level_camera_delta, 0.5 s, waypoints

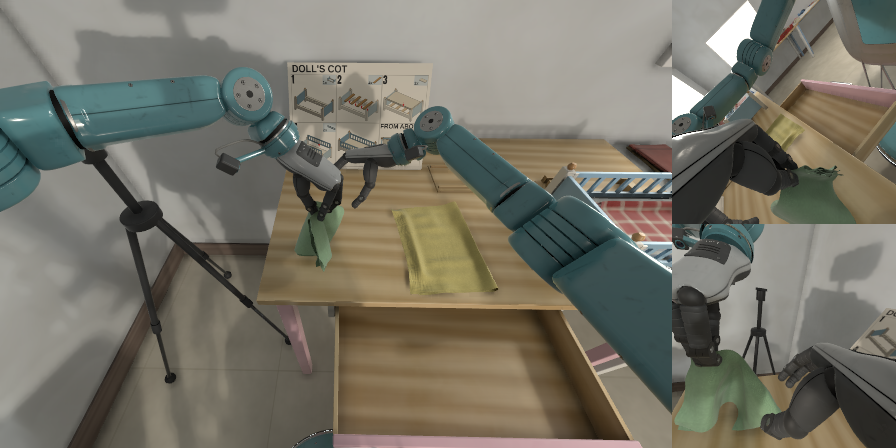R 17 398 437, -42 82 -38, -79 -12 60, 51, tips 15 14 124, 21 79 126, 4 80 125. L -29 358 344, 0 100 0, -99 0 17, 0, tips 15 -37 125, 22 -49 125, 4 -47 125. Base. Head 0 49. Camera 1312, 0 75 66, 100 0 0

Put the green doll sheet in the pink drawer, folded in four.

R480539482500500500499t500500500i500500499m500500500 L500500500t506462480i495525486m501511493 B500500500
